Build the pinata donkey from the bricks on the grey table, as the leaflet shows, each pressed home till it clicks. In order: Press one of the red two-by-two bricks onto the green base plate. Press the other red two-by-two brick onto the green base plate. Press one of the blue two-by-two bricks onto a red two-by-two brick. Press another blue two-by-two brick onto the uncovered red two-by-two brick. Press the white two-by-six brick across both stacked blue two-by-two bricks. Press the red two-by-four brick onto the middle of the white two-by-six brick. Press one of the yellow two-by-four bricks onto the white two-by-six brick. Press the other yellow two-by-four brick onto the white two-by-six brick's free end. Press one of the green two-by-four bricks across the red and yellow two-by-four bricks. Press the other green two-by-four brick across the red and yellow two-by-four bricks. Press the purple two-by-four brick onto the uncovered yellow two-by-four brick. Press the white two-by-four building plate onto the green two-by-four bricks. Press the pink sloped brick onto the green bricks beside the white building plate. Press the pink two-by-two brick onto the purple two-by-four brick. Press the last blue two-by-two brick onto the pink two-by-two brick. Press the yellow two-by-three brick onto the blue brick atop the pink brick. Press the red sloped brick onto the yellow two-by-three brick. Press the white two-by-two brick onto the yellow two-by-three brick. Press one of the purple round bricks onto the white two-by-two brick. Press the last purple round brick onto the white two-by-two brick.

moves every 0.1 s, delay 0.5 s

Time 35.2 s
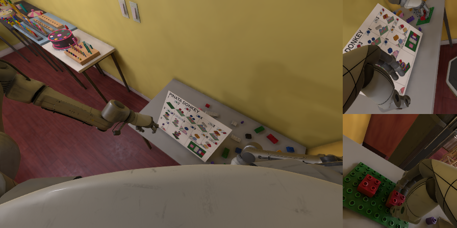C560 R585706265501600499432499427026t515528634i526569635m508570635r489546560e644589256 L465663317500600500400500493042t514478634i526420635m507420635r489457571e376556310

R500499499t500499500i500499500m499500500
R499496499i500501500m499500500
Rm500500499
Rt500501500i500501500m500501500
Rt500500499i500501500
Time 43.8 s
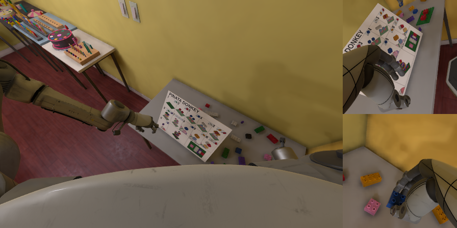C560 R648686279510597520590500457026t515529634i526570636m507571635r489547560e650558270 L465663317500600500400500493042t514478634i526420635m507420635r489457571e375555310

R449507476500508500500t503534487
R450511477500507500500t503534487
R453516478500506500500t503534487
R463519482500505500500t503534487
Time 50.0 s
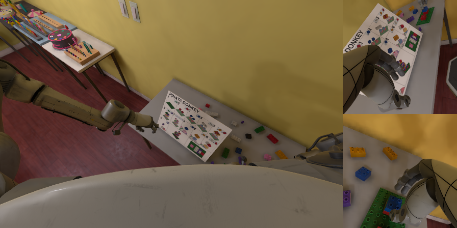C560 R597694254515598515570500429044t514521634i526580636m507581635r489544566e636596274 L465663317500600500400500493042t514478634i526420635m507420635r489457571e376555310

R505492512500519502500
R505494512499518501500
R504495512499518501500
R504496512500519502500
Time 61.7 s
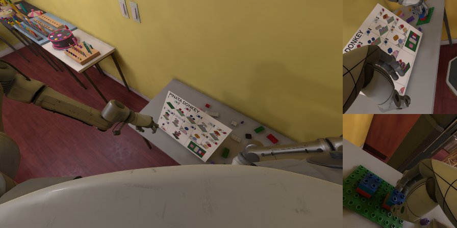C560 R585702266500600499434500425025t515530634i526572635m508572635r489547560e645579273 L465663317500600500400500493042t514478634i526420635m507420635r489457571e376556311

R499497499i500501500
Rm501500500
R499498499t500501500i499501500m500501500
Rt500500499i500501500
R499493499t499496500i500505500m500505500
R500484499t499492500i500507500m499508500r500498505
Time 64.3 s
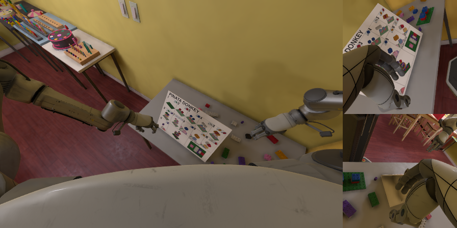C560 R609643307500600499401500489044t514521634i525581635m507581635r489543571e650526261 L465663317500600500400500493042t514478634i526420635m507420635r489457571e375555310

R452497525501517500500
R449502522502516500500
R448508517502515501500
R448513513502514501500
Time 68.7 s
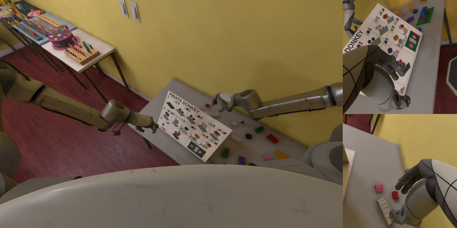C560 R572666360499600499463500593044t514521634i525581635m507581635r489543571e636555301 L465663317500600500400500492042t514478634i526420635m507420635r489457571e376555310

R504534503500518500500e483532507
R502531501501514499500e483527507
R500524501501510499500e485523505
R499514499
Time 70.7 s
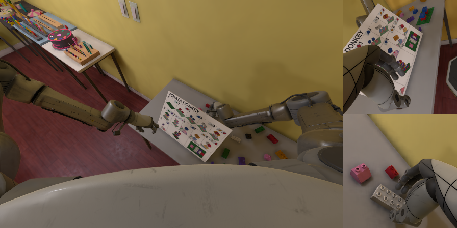C560 R577705371500600499520500598044t514521634i525581635m507581635r489543571e618590307 L465663317500600500400500493042t514478634i526420635m507420635r489457571e376555310

R500500499t501504500i500496500m500495500
Rt501507500i500492500m500492500
R500501499t502510500i500490500m500490500
Rt501509500i500490500m500495500
Rt500497500i500496500m501500500
Rt501511497i499495498m500494497r500500499
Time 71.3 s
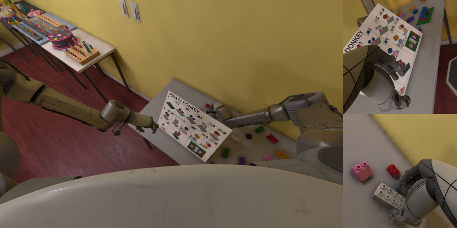C560 R577707371500600500521500598044t514521634i525581635m507581635r489543571e617591307 L465663317500600500400500493042t514478634i526420635m507420635r489457571e376555310

Rt502526491i498489496m499487494r500500497
Rt504539484i498484494m499482492
R500497499t504536485m499483493r500500497
R499488499t504536486i498482494m499482493r500500497
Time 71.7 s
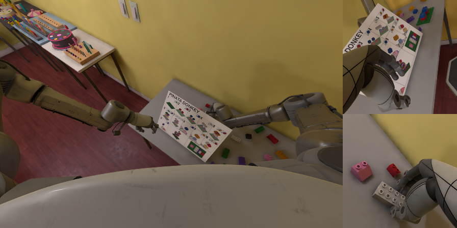C560 R577707372500600500521500598029t515528634i525572636m507573636r489543571e617591307 L465663317500600500400500493042t514478634i526420635m507420635r489457571e376555310

R502478498t504535486r500500497
R514471494t503535486r500500497e518475498
R529470488t504536485r500501497e525471491
R540477481t503536485r500501497e529474481
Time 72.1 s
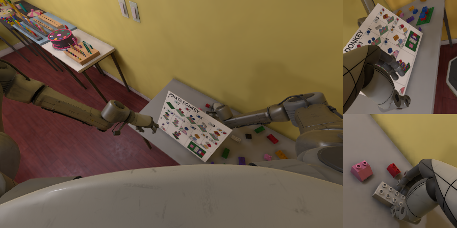C560 R577707371500600500521500598026t515529633i525571635m507571634r489543569e617591307 L465663317500600500400500493042t514478634i526420635m507420635r489457571e376555310

R547486476t503536485r500501497e529480474
R548493471t503535486e527485471
R545495468t503535486r500501498e524487470
R542497463t503535486e522488469
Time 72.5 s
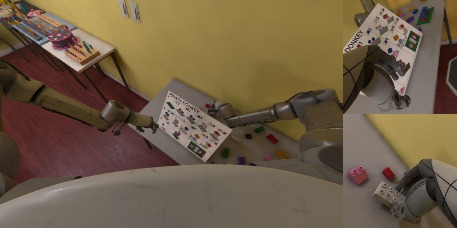C560 R580700370501600500521500598026t515530633i525571635m506571635r489543565e622585307 L465663317500600500400500493042t514478634i526420635m507420635r489457571e376555310

R539497459t503536485r500502499e520488468
R533497455500501501500t503536486e518489468
R528497451500503501500t503535486e516489469
R521498448500505500500t502535486e513490472
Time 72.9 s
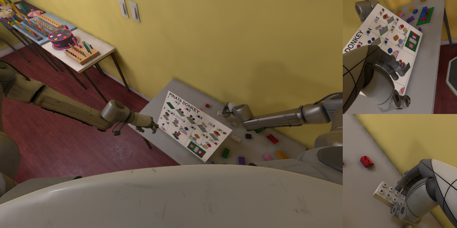C560 R598693361500600500521500598026t515530633i525571635m506571635r489545562e634576296 L465663317500600500400500493042t514478634i526420635m507420635r489457571e375555310

R514497446500507500500t502535486
R506496445500508500500t502535486
R500496444500509500500t502535486
R494496444500510500500t502535486e504499483
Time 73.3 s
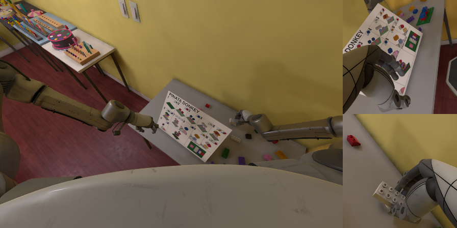C560 R615692345500600500521500598026t515530633i525571635m506571635r489546560e643570282 L465663317500600500400500493042t514478634i526420635m507420635r489457571e375556310

R488497444499510500500t502535486e503501486
R482496446499510500500t502535486e502505486
R478497447500511500500t502535486e500513485
R475497449500511500500t502535486e498518486
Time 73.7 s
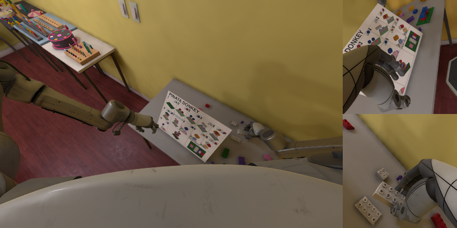C560 R622691322500600500530500595026t515530633i525571635m506571635r489547560e648566270 L465663317500600500400500493042t514478634i526420635m507420635r489457571e375556310

R471498450499511500500t502535486e497522486
R468498452499510500500t501535485e495526486
R465500453500509500500t501535485e492533484
R465503456500508499500t501535486
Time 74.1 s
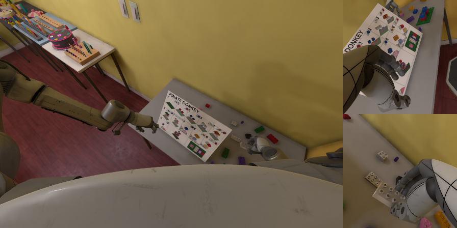C560 R618689299500600500544500590026t515530633i525571635m506571635r489547560e650566262 L465663317500600500400500493042t514478634i526420635m507420635r489457571e375555310

R465507460500507500500t501535486
R473511471500506500500t501535486m500482493
R482513482t501535486
R491509491499502500500t501535486
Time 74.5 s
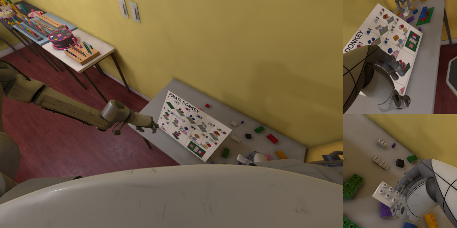C560 R606688278500600500558500582026t515530633i525571635m506571635r489547560e649574256 L465663317500600500400500493042t514478634i526420635m507420635r489457571e375556310

R496503497t501535486
Rt501535485
Rt500535485
R500500499500499500500t500535485
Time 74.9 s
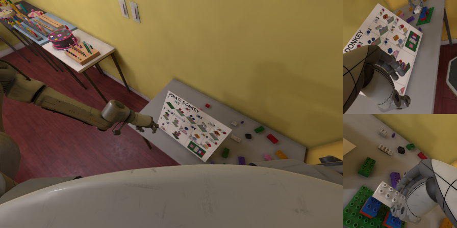C560 R593691262500600501566500575026t515530633i525571635m506571635r489547560e645589248 L465663318500600500400500493042t514478634i526420635m507420635r489457571e376556311

R500501499500497499500t500535486
R500502499499496498500t500535486e498503506
R499502499499497498500t500535486
R499503500t500535486
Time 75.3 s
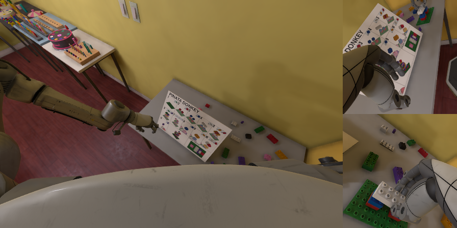C560 R591693260500600500568500574026t515530633i525571635m507571635r489547560e643593246 L465663318500600500400500493042t514478634i526420635m507420635r489457571e376556310

R500504499t500535486
R500504499t500535486
Rt500535486
Rt500535486
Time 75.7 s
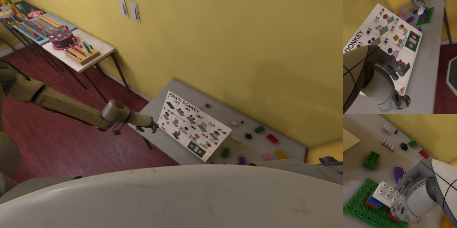C560 R591694260502600499565500576026t515530633i525571635m507571635r489547560e643593247 L465663318500600500400500493042t514478634i526420635m507420635r489457571e376555311

Rt500535486
Rt500535486
Rt500535486
R499499499t499535486
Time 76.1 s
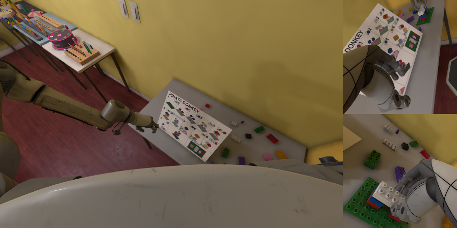C560 R591695260502600499564499577026t515530633i525571635m507571635r489547560e642594248 L465663318500600500400500493042t514478634i526420635m507420635r489457571e376555311

R499497499t499535486
Rt499535486
R500499498t499535486
R500501498t499535486
R500503499t499535486
Rt499535486
Rt499535485
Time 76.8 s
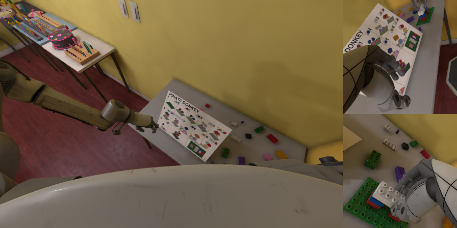C560 R591695260502600499564500577026t515530633i525571635m507571635r489547560e642594248 L465663318500600500400500493042t514478634i526420635m507420635r489457571e376555311

Rt499535486
Rt499535486
Rt498527491i499486496m500486495
R500500499t499509498i500495499m500495499
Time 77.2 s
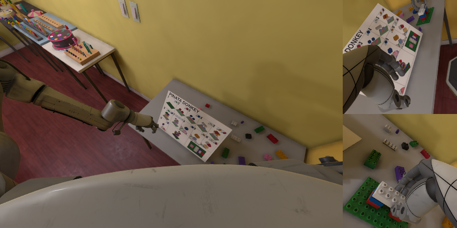C560 R591695260502600499564500577026t515530633i525571635m507571635r489547560e642594248 L465663318500600500400500493042t514478634i526420635m507420635r489457571e376555311

R500499499t500499500i500501500m499500500
Rm499501500
Ri499501500
Rt500500499i500501500m500501500
R499498499t500498500i500503500m500503500
R499493499t499495500i500505500m501505500r500499503
R499487499t499496500i500505500r500499506
R497486495500500501500t500498501i501502501m500502500
R493489491i501500500r500499506
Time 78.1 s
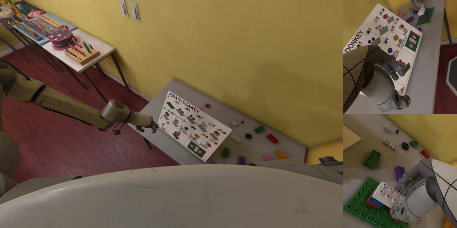C560 R591695260502600499564500577030t515527634i525573635m506573635r489547560e642594247 L465663318500600500400500493042t514478634i526420635m507420635r489457571e376555311

R490495488501500501500r500498505e497505497
R489500488r500498504
R493504492501500501500r500499503
R497505495
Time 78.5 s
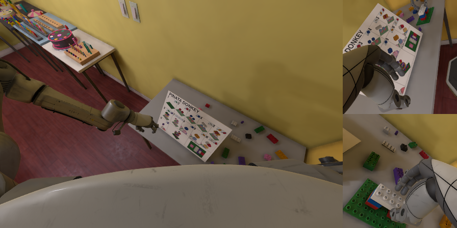C560 R591692260502600499564500577039t514523633i525578635m507578636r489546564e643593247 L465663318500600500400500493042t514478634i526420635m507420635r489457571e376555311

R499506498
R500507499
R500508499
R500510499i500501501
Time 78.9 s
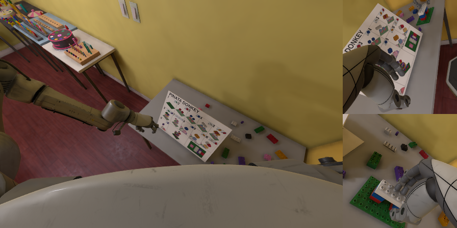C560 R587691256500600500564500577038t514523634i526578635m507578636r489544570e642594245 L465663318500600500400500493042t514478634i526420635m507420635r489457571e376556311

R501512499i500502501
R501513499m501503502
R501513498i500505502m501504503
R501513498i500506502
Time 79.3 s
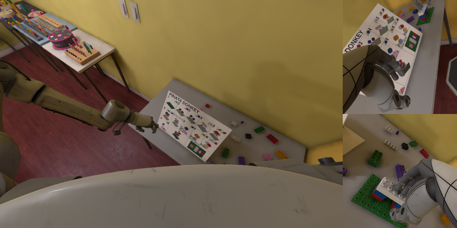C560 R587693255500600501564499577037t514523634i526577635m506577635r489544571e642596245 L465664318500600500400500493042t514478634i526420635m507420635r489457571e376556311

Ri500507502m501505504
Ri500508502m501506504
Ri501509502m501507505
R501511498i501510502
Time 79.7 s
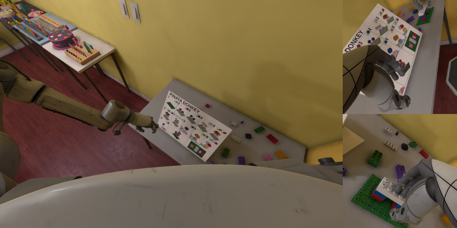C560 R588694256502600502564497577035t514523634i525574634m506575633r489544571e642597244 L465664318500600500400500493042t514478634i526420635m507420635r489457571e377556311

R500502499i501510502m501508505e501498506
R500492500i501510502m501508505e504493506
R502484505i500508502e507487506
R506478510499501501500i500501500m500501500e509481507
R514479523500503500500i499495499m500496498e512474512
R522483535500505500500i500494498m499495497e513469518
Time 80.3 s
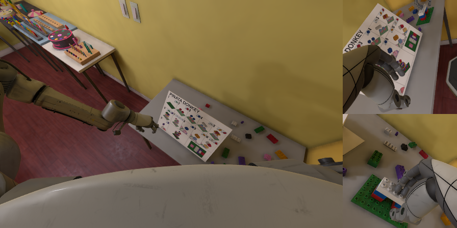C560 R588693256502600503564497577036t514523634i525575635m507576634r489544571e642597244 L465664318500600500400500493042t514478634i526420635m507420635r489457571e377556311

R530489542500506500500i500495499e514465520
R534494544500506500500e512465520
R537497543500506500500i500499500e509467518
R538498541500507500500e507470515
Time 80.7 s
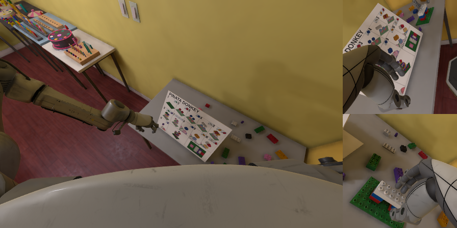C560 R588687257500600500565500576044t514523634i526584637m507583638r489544571e643592246 L465663318500600500400500492042t514478634i526420635m507420635r489457571e375555310

R540499539500507500500e505473513
R541500538501507500500e504476511
R544501536501507499500e503479509
R545501533500506499500e501483509
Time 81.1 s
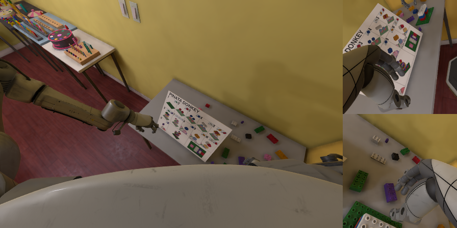C560 R600683274500600500571500571039t514523634i526578635m507578635r489544571e649578254 L465663318500600500400500493042t514478634i526420635m507420635r489457571e376555311

R547502531500505499500e501486506
R548503528501505500500e501488505
R549503526501503500500e500492505
R550504523e500494504
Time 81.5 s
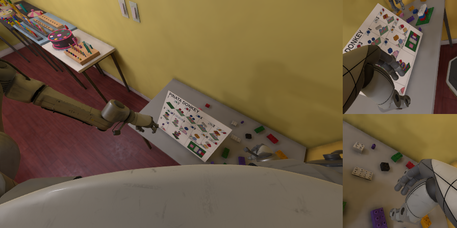C560 R617682292499600500577501563038t514523634i526577635m507578635r489544571e651566259 L465663317500600500400500493042t514478634i526420635m507420635r489457571e375555310

R551505520e499500505
R552506517
R552509513
R548512509e498518496
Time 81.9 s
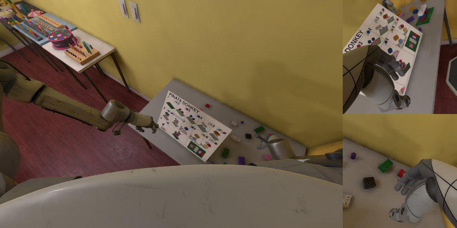C560 R637684306499600500583501557038t514523634i526577635m507578635r489544571e651560262 L465663317500600500400500493042t514478634i526420635m507420635r489457571e375555310

R535516504e498526491
R521516500e497526492
R509511498e497516496
Re499508499
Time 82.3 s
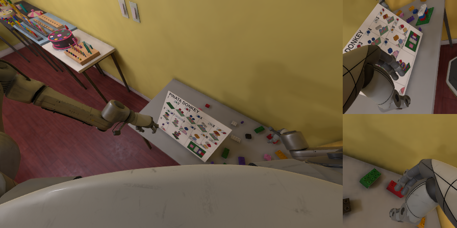C560 R659687315499600500583501556038t514523634i526577635m507578635r489544571e651559263 L465663317500600500400500493042t514478634i526420635m507420635r489457571e375556310

hold
hold
R500502503t500499500i500502500m500501500
R501506507t500497500i500503500m500503500
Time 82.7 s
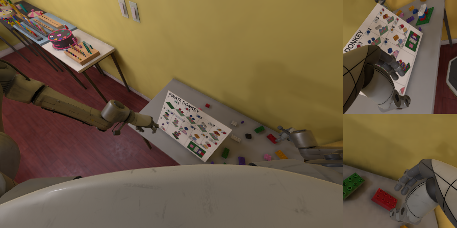C560 R675694318499600500583501556038t514523634i526577635m507578635r489544571e650567260 L465663317500600500400500492042t514478634i526420635m507420635r489457571e375555310

R501511508
R500515508
R500517505
R499517502
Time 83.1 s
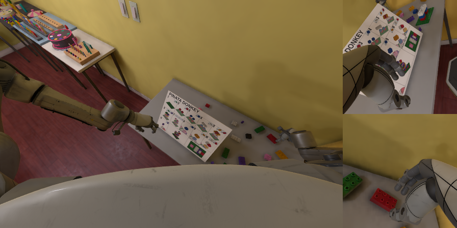C560 R676694318500600500583500556038t514523634i526577635m507578635r489544571e650568260 L465663317500600500400500492042t514478634i526420635m507420635r489457571e375555310

R499515500
R499510499e494517497
R500504499
R499501498
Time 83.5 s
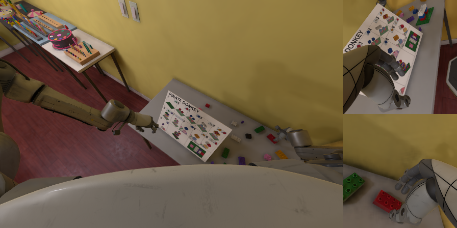C560 R676699322499600500583501556044t514521634i526580635m507581635r489544571e648574262 L465663317500600500400500493042t514478634i526420635m507420635r489457571e375555310

hold
hold
R500500499t501503500i500498500m500498500
R500501499t501506500i500495500m500495500
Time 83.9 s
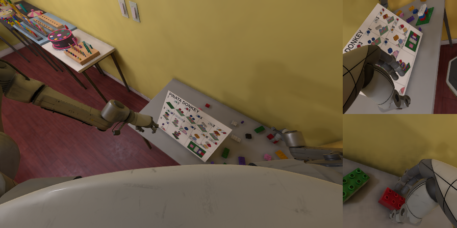C560 R676706322500600500583500556044t514521634i526580635m507581635r489544571e646582261 L465663317500600500400500492042t514478634i526420635m507420635r489457571e375555310

Rt502509500i500491500m500491500
R499498500t502510500i500490500m500489500
Rt500505499i500498499m500498499
R499498499t501517495i499493498m500494497r500500498
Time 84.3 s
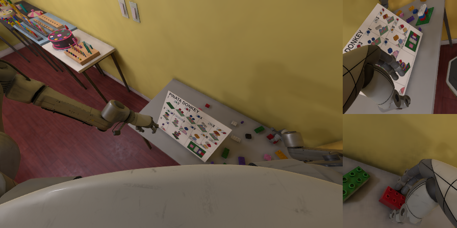C560 R676707322500600500583500556044t514521634i526580635m507581635r489544571e645583261 L465663317500600500400500493042t514478634i526420635m507420635r489457571e375556310

Rt503531488i498487495m500488494r500500497
Rt504537485i497481494m499482493r500500497
R499497499t504535486r500500497
R499488499t504535485i497479493m499481492r500500497
